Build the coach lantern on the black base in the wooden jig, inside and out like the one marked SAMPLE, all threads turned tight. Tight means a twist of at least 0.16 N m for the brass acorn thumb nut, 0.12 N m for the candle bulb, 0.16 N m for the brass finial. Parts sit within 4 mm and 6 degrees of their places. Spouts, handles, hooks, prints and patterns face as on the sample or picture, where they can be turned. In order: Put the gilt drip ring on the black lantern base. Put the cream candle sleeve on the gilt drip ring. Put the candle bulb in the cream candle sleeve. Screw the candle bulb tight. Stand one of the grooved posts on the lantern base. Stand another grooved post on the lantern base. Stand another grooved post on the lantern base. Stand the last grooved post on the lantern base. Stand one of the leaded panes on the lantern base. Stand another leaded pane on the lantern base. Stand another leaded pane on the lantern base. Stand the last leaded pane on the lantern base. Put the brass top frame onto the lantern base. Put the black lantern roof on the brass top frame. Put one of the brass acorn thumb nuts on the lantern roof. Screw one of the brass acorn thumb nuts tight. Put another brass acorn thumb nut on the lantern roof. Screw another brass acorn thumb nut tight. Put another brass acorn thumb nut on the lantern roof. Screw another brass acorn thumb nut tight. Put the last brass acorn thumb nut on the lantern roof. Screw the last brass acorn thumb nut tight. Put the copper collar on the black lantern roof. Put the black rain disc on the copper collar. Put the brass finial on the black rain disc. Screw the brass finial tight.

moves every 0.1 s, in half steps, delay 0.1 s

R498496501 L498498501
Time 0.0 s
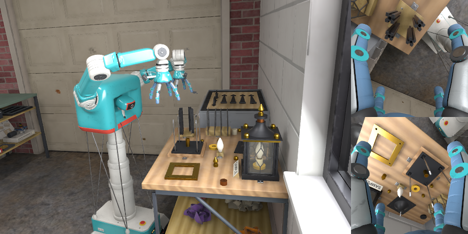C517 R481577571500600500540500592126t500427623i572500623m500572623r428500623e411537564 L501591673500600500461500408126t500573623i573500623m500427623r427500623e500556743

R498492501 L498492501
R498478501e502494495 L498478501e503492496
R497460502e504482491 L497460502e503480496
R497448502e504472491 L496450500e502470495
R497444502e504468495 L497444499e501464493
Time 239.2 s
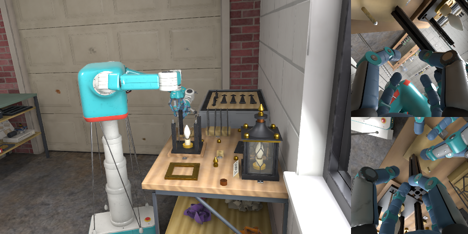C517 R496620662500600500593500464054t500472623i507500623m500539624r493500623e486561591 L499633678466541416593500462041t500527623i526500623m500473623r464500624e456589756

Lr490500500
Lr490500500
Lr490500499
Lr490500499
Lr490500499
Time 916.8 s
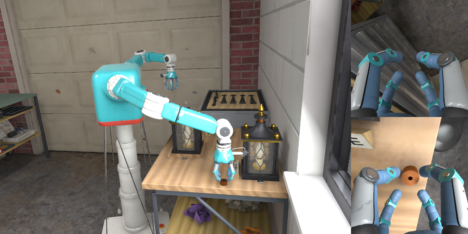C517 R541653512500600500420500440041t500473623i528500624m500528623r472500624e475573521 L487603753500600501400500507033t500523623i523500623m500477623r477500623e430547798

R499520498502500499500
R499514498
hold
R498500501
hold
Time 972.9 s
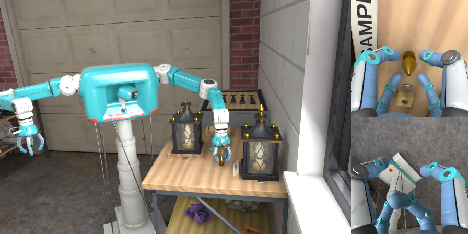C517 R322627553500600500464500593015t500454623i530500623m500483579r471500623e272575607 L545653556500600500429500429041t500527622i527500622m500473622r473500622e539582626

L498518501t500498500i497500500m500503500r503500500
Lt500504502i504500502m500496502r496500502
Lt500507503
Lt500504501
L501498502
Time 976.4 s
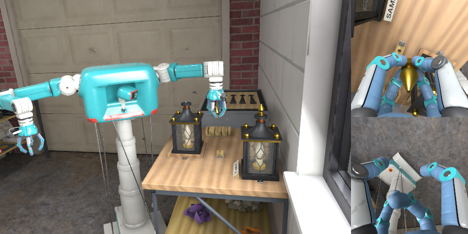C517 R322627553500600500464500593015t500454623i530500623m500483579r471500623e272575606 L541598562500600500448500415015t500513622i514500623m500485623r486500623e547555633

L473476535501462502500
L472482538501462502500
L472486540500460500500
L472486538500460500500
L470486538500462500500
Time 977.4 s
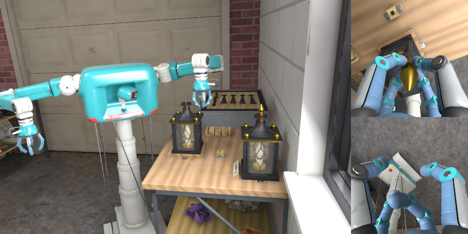C517 R322626553500600500464500593015t500454623i530500623m500483579r471500623e272575606 L526590581500600500517500401015t500513622i514500623m500485623r486500623e553550647

L470486538500462500500
L472488538500462500500
L472488538500462500500
L472488540500460500500
L470486540500460500500
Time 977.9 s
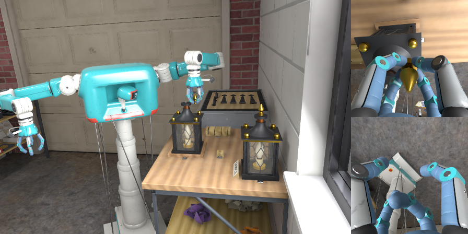C517 R322627553500600500464500593015t500454623i530500623m500483579r471500623e272575606 L518588592500600500550500414015t500513622i514500623m500485623r486500623e554547653

L470486538501462502500
L470486538501462502500
L472488538500460500500
L472488538500462500500e500482519
L474488533500468500500e498482515
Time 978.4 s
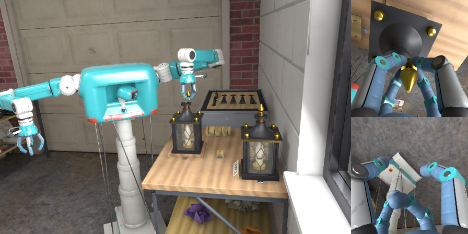C517 R322627553500600500464500593015t500454623i530500623m500483579r471500623e272575606 L510585602500600500578500437015t500513622i514500623m500485623r486500623e554544658

L481490527500476500500
L490494516502486499500t500480488i471500479m500530480r529500479
hold
hold
L500506500
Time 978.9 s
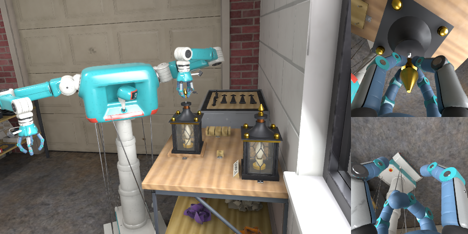C517 R322626553500600500464500593015t500454623i530500623m500483579r471500623e272575606 L507584606500600500586500450015t500514623i514500623m500485623r486500623e554541661

L501514502
L502516501
L502514501
L500512500
L500510500
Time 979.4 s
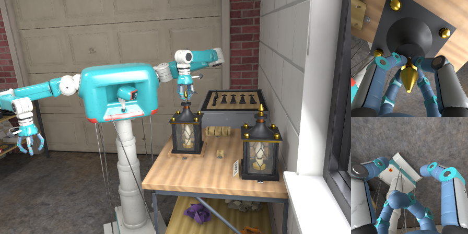C517 R322626553500600500464500593015t500454623i530500623m500483579r471500623e272575607 L507588606500600501586500449015t500514623i514500623m500485623r486500623e554543661

L500508500
L501508502498506501500
L501506502500536500500
L501506502500568500500
L500506500501594502500
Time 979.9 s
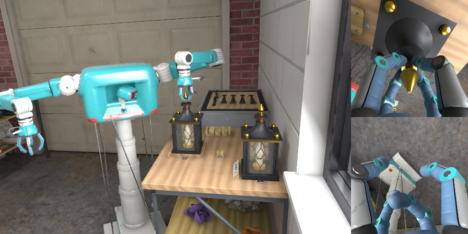C517 R321627553500600500464501593015t500454623i530500623m500483579r471500623e272575607 L508589606501600500576500435015t500514623i514500623m500485623r486500623e555543661

L499498498501608502500
L498498499500614500500
L499498498500614500500e502504499
L500498500500614500500
L500498500500614500500
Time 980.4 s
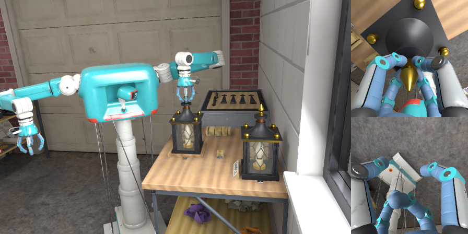C517 R321626553500600500464501593015t500454623i530500623m500483579r471500623e272575607 L508590606500600500488500401015t500513623i514500623m500485623r486500622e555546661

L500498500500614500500
L500498500500614500500
L500498500500614500500
L499498498500614500500
L499498498500612500500e501506498
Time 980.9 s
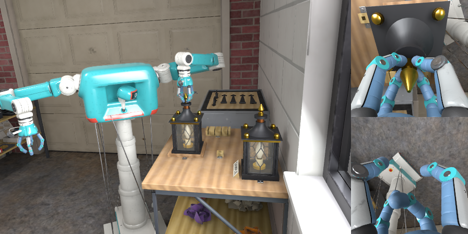C517 R321626553500600500464501593015t500454623i530500623m500483579r471500623e272575607 L507590606500600500408500461015t500514623i514500622m500485623r486500622e555549660

L501498498500612500500
L501498498500612500500
R500498500 L501498498500614500500
L501498498500614500500
L501498498500614500500
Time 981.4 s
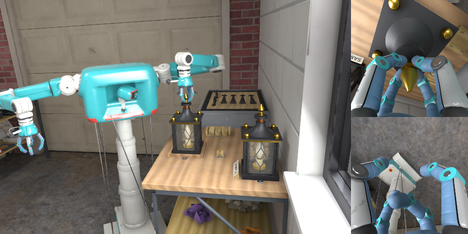C517 R321626553500600500464501593015t500454623i530500623m500483579r471500623e272575607 L507590607500600500420500560015t500514623i514500622m500485623r486500623e556551659

L499498498502612499500e500508494
L499498498502612499500
L499498498500614500500
L499498498500612500500
L499498498500602500500
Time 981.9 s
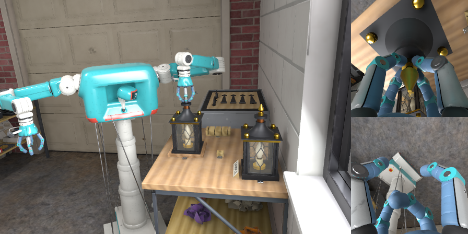C517 R321626553500600500464501593015t500454623i530500623m500483579r471500623e272574607 L508590607500600500511500599015t500514623i514500623m500485623r486500622e556555657

L499498496501586502500
L499498496500552500500
hold
hold
hold
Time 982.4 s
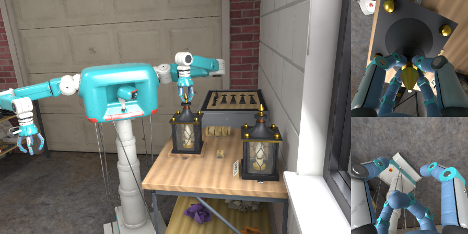C517 R321626553500600500464501593015t500454623i530500623m500483579r471500623e272574607 L508590607500600500559500581015t500514623i514500623m500486623r486500622e556557656

Lt500489494i484500491m500516492r516500491
L499498498500496500500t500501500i499500500m500501500r501500500
L499498498500494500500t500502500i501500500m500499500r499500500
L499498498500492500500t500502500i502500500m500497500r498500500
L499498498500482500500t500503499i503500499m500497499r497500499
L500498500500464500500t500506500i506500500m500493500r493500500
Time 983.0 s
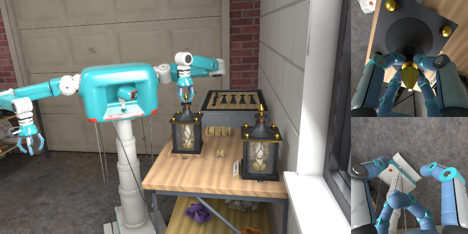C517 R321626553500600500464500593015t500454623i530500623m500483579r471500623e272574607 L508590606500600500555500583021t500517623i517500623m500483623r484500623e556557656

L498498501498434501500t500507499i506500499e500484508
L499496502498404501500t500504500i505500500
L501496502500390500500i502500500
L501498502500388500500
L500498500498388501500
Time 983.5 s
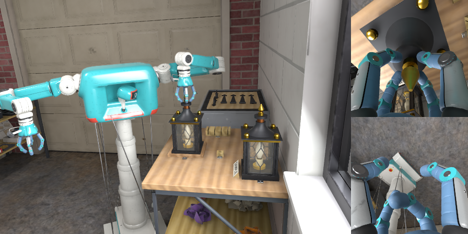C517 R321626553500600500464501593015t500454623i530500623m500483579r471500623e272574607 L507590606500600500483500598033t500524623i523500623m500477623r477500623e556554657

L500498500498386501500
L499498502500386500500
L499496502500386500500e500484508
L500496500500388500500
L501498502500388500500
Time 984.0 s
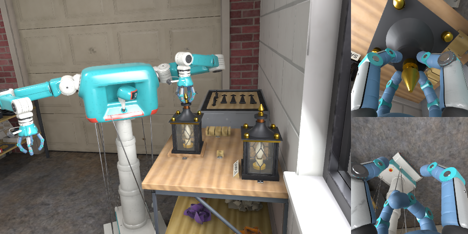C517 R321627553500600500464500593015t500454623i530500623m500483579r471500623e272575607 L507590606500600500406500534033t500524623i523500623m500477623r477500623e556551659

L501498502498386501500
L499498502498386499500
L498498501499386498500
L498498501500388500500e499488502
L500498500500388500500
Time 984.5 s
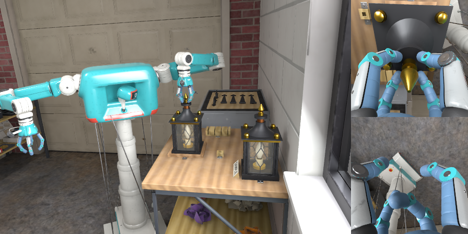C517 R321626553500600500464500593015t500454623i530500623m500483579r471500623e272575607 L507590606500600500423500436033t500524623i523500623m500477623r477500623e555549659

L501496502500388500500
L501498502500388500500
L501498502498386501500
L500498500498386499500e497486505
L498498501500388500500
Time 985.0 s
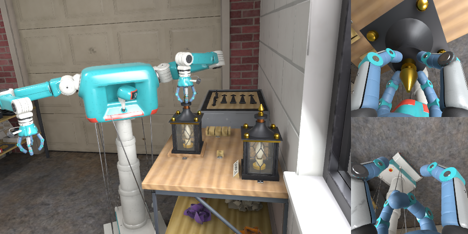C517 R321626553500600500464500593015t500454623i530500623m500483579r471500623e272574607 L508590606500600500517500401033t500524623i523500623m500477623r477500623e555546661

L499496502500388500500
L501496502500386500500
L501498502500386500500
L500498500500388500500
L498498501500386500500
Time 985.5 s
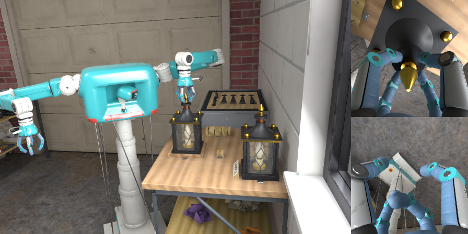C517 R321626553500600500464500593015t500454623i530500623m500483579r471500623e272575607 L508590606500600500594500465033t500524623i523500623m500477623r477500623e555544661

L498498501500390500500e497486503
L501498502500404500500
L501496502500426500500
L499498502500458500500
hold
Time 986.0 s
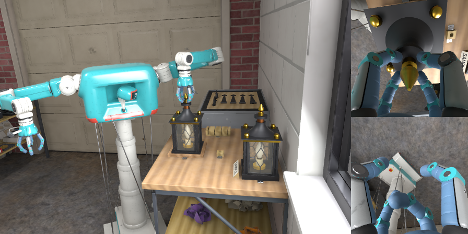C517 R321626553500600500464500593015t500454623i530500623m500483579r471500623e272575607 L507590606500600500589500546033t500524623i523500623m500477623r477500623e554541662

L500498500
hold
Lt500496500i496500500m500504500r504500500
Lm500505500r505500500
L499498502500502500500t500496500i496500500m500505500r505500500
L499498502500504500500t500496500i495500500m500505500r505500500
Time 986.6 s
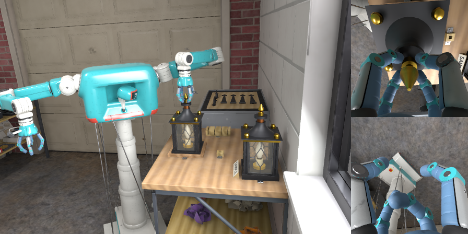C517 R321626553500600500464500593015t500454623i530500623m500483579r471500623e272575607 L507590606500600500588500548027t500520623i520500623m500480623r480500623e554541662

L501498502500504500500t500496500m500505500r505500500
L500498500500504500500t500496500i495500500m500505500r505500500
L500496500500504500500t500501500i499500500m500506500r506500500
L500498500500504500500t500490495i484500492m500516492r515500492
L500498500500512500500t500479487i470500480m500529479r529500479
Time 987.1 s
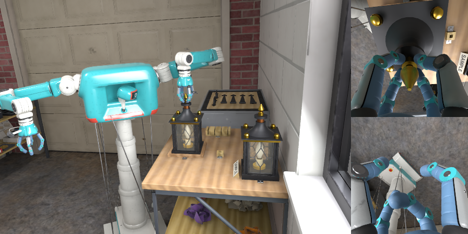C517 R321626553500600500464500593015t500454623i530500623m500483579r471500623e272575607 L507590606500600500589500545020t500518624i518500624m500484624r484500624e554541662

L501498502500544500500t500477486i468500477m500530476r530500477
L501496504500580500500i469500478m500528479r527500480
L501496504499604498500t500476485i466500475m500530477r529500478
L503496503500612500500t500474482i463500470m500532473r532500474
L503496503500614500500t500473481i462500468m501533471r533500472
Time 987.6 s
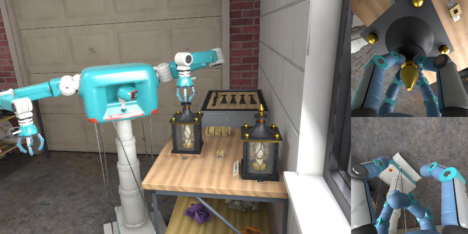C517 R321626553500600500464500593015t500454623i530500623m500483579r471500623e272575607 L507590606500600500599500485015t500516622i517500623m500488622r488500622e554543661

L504496501500614500500m501533471
L504494501500614500500i462501468m501533471r532501472e500500500
L504494501498614501500
L506494498498614501500
L505494496498614501500i462501469m501533472r532501473
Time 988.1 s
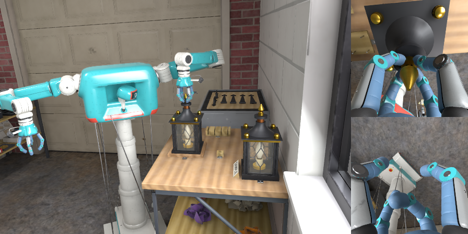C517 R321626553500600500464501593015t500454623i530500623m500483579r471500623e272574607 L507590607500600500537500407015t500516622i517500623m500488622r488500622e555544661

L505494496500614500500i462501468m501533472r532501473
L505494494500614500500i462501468m501533472r532501473
L503494495498614501500i462501468m502533472r532501473
L502494493498614501500i462501468m502533472r532501473
L502494493498614501500i462501468m502533472r532501473e499504496
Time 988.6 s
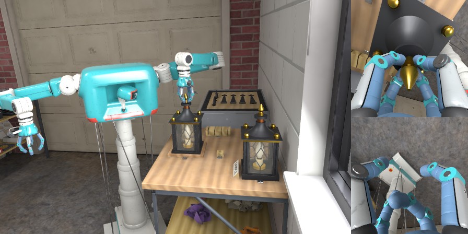C517 R321626554500600499464501593015t500454623i530500623m500483579r471500623e272574607 L507590607500600500438500421015t500516622i517500623m500488622r488500622e555547660

L500494492498614501500i462501468m502533472r532502473
L498494494500614500500i462502468m502533472r532502473
L498494494500614500500i462502468m502533472r532502473
L496494495501614502500t501474481i462502467m502533472r532502473
L494494495501614502500t501473481i462502467m503533472r532502473
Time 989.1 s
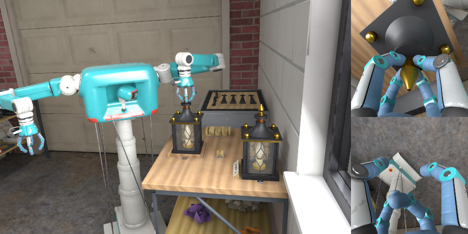C517 R322626553500600500464501593015t500454623i530500623m500483579r471500623e272575607 L508590607500600500401500514015t500516622i516500623m500488622r488500622e556550660

L494494495500614500500t501473481i462502468m503533472r532502473e500508492
L494494495498616501500t501473481i463502468m503533472r532502473
L493494498500616500500i463502469m503533473r532502474
L493494498501614502500t501473481i462502468m503533472r532502473
L494494500501614502500t501473481i462502468m503533472r531502474
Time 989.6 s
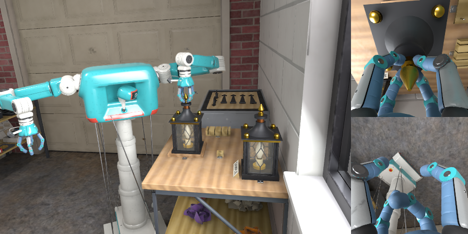C517 R322626553500600500464500593015t500454623i530500623m500483579r471500623e272575607 L508590606500600500462500592015t500516622i516500622m500488622r488500622e556553658

L494494502500614500500t501473481i462502468m503532473r531502474
L494494502500610500500t501473481i462502468m503532473r531502474e500510494
L495494504500600500500t501473481i462502468m503532473r531502474
L497494503500562500500t501473481i462502468m503532473r531503475
L497494503500524500500t501473481i462502468m503532473r531503475
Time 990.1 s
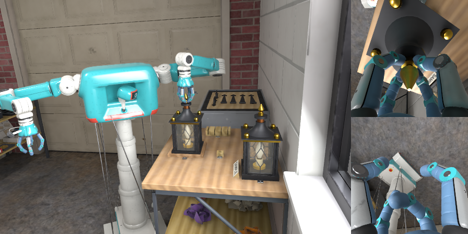C517 R322626553500600500464500593015t500454623i530500623m500483579r471500623e272574607 L508590606500600500553500585015t500516622i516500622m500488622r488500622e556557657

Lt501473481i462502468m503532473r531503475
Lt501473481i462502468m503532473r531503475
Lt501479487i469502478m502526482r525502483
Lt500492496i488501494m501510495r509501495
L497494505500496500500t500501500i501500500m500499500r499500500
Lt500502500i502500500m500498500r498500500
L499494502500494500500t500503500i503500500m500498500r498500500
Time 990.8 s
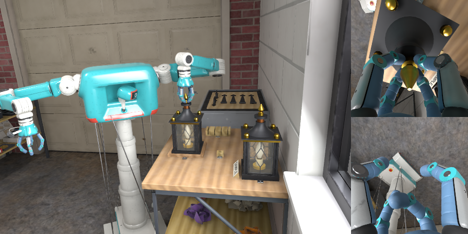C517 R322626553500600500464500593015t500454623i530500623m500483579r471500623e272574607 L508590606500600500555500583019t500518623i518500623m500486623r486500623e556557656

L499496502500482500500t500503499i503500499m500497499r497500499
L499498502500466500500t500505500i504500500m500492500r493500500
L499498502500434500500t500503500m500493500r492500500
L501498502498404499500t500501501
L501498502498390499500t500500501r497500501
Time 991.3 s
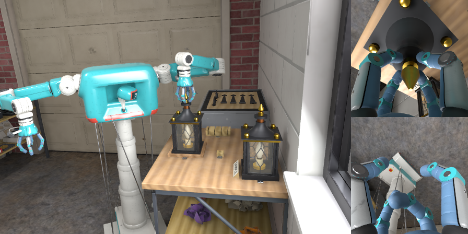C517 R321626553500600500464500593015t500454623i530500623m500483579r471500623e272575607 L507590606500600500521500598031t500523622i522500623m500479623r478500623e556556657

L498498501500388500500e500482506
L498496501500388500500
L500496500500386500500
L501498502498386501500
L501498502498386501500
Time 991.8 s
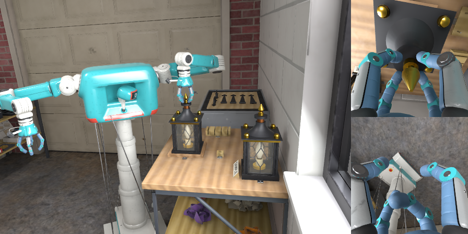C517 R321626553500600500464500593015t500454623i530500623m500483579r471500623e272575607 L507590606500600500427500568033t500523623i523500623m500477623r476500624e556552658

L501498502500388500500
L500498500500386500500
L500498500500386500500e497482505
L499496502500386500500
L499496502499386498500
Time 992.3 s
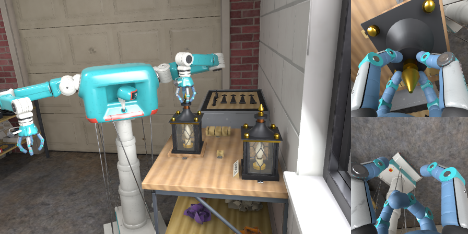C517 R321626553500600500464500593015t500454623i530500623m500483579r471500623e272575607 L508590606500600500404500470033t500523623i523500623m500477623r476500624e556549659

L498498501498388499500
L500498500498388501500
L501498502500388500500
L501498502500386500500
L498498501500386500500
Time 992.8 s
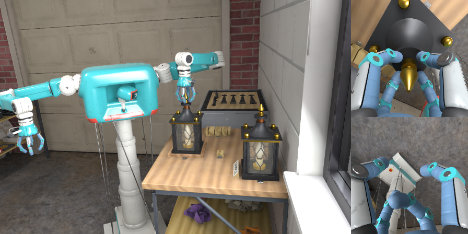C517 R321626553500600500464500593015t500454623i530500623m500483579r471500623e272575607 L508590606500600500477500403033t500523623i523500623m500477623r476500624e555547660

L498496501500386500500e500486506
L501496502500388500500
L501498502499388498500
L501498502499388498500
L500498500500386500500
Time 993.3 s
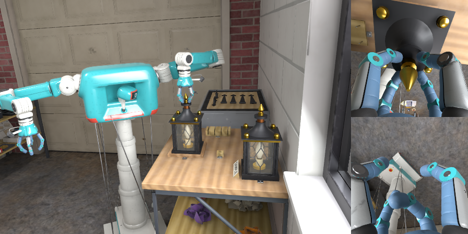C517 R321626553500600500464500593015t500454623i530500623m500483579r471500623e272575607 L507590606500600500572500431033t500523623i523500623m500477623r476500624e555544661

L498498501498386501500
L498498501498388501500
L501496502500392500500e497488503
L501498502500406500500
L498498501500428500500
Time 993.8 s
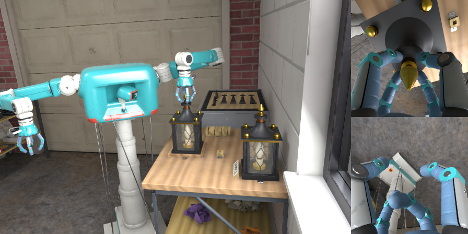C517 R321626553500600500464500593015t500454623i530500623m500483579r471500623e272575607 L508590606500600500597500525033t500523623i523500623m500477623r476500624e554542662

L499498502500460500500
hold
hold
L500498500
Lt500495500i497500501m500503501r505500500
Lt500494500i496500501m500504501r506500500
